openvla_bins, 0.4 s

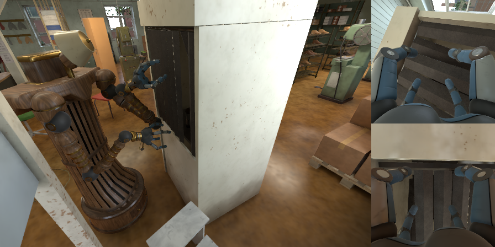R -171 92 1255, 80 2 60, -18 -94 28, 146, tips 0 -82 179, 82 0 179, 0 83 179, -83 0 179. L -158 -314 977, 88 -35 -31, 20 89 -41, 110, tips 0 65 179, 65 0 179, 0 -65 179, -65 0 178. Camera 1679, -4 -85 -53

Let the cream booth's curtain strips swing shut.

128 128 128 128 128 128 190 128 128 128 128 128 128 128 128 128 128 128 128 149 136 98 112 163 170 143 128 128 128 128 128 128 128 128 128 128 128 128
